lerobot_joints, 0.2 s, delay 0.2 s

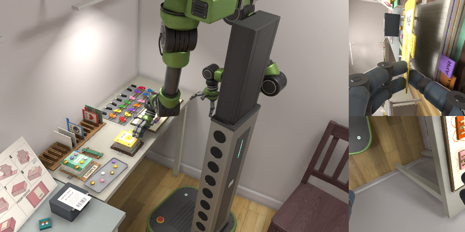R joints 0 -48 132 0 -100 0, 190 -222 129, 41 0 -91, 91 0 41, 126, tips 0 -75 146, 12 74 147, -12 74 147. L joints -39 6 62 -21 -98 146, 327 174 61, -23 95 -23, 5 -23 -97, 0, tips 0 8 145, 12 -7 146, -12 -6 146. Torso joints 773. Base. Camera -586 1140 1179, 47 -66 -59, -78 -62 8
{"right_j1.pos": -0.1, "right_j2.pos": -48.0, "right_j3.pos": 131.8, "right_j4.pos": -0.1, "right_j5.pos": -99.8, "right_j6.pos": 0.1, "right_grip.pos": 100, "right_thumb_x.pos": 0.0, "right_thumb_y.pos": -74.9, "right_thumb_z.pos": 145.6, "right_index_x.pos": 11.5, "right_index_y.pos": 73.7, "right_index_z.pos": 146.7, "right_middle_x.pos": -11.5, "right_middle_y.pos": 73.7, "right_middle_z.pos": 146.7, "left_j1.pos": -39.4, "left_j2.pos": 6.1, "left_j3.pos": 61.7, "left_j4.pos": -21.1, "left_j5.pos": -97.8, "left_j6.pos": 145.6, "left_grip.pos": 0, "left_thumb_x.pos": 0.0, "left_thumb_y.pos": 7.6, "left_thumb_z.pos": 144.8, "left_index_x.pos": 11.5, "left_index_y.pos": -6.8, "left_index_z.pos": 145.8, "left_middle_x.pos": -11.5, "left_middle_y.pos": -6.3, "left_middle_z.pos": 146.3, "t1.pos": 773.4, "forward.pos": 0.0, "left.pos": 0.0, "turn_left.pos": 0.0}

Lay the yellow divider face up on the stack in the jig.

{"right_j1.pos": -0.2, "right_j2.pos": -48.0, "right_j3.pos": 131.9, "right_j4.pos": 0.0, "right_j5.pos": -99.8, "right_j6.pos": 0.3, "right_grip.pos": 100, "right_thumb_x.pos": 0.0, "right_thumb_y.pos": -74.8, "right_thumb_z.pos": 145.6, "right_index_x.pos": 11.5, "right_index_y.pos": 73.6, "right_index_z.pos": 146.8, "right_middle_x.pos": -11.5, "right_middle_y.pos": 73.6, "right_middle_z.pos": 146.8, "left_j1.pos": -37.8, "left_j2.pos": 2.4, "left_j3.pos": 69.5, "left_j4.pos": -18.6, "left_j5.pos": -96.6, "left_j6.pos": 143.1, "left_grip.pos": 0, "left_thumb_x.pos": 0.0, "left_thumb_y.pos": 7.1, "left_thumb_z.pos": 144.3, "left_index_x.pos": 11.5, "left_index_y.pos": -6.8, "left_index_z.pos": 145.3, "left_middle_x.pos": -11.5, "left_middle_y.pos": -5.8, "left_middle_z.pos": 145.8, "t1.pos": 773.3, "forward.pos": 0.0, "left.pos": 0.0, "turn_left.pos": 0.0}
